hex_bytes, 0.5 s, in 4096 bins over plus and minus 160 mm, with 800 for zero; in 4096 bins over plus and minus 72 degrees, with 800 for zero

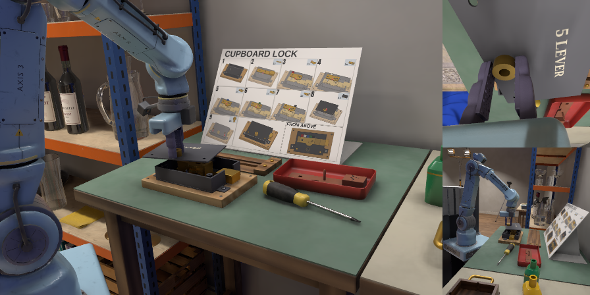R -115 281 848, 0 100 0, 36 0 93, 23. Base. Camera 375, -2 32 95, 100 7 0

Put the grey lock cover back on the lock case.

6E17D28BA7F980195CFE4800800800
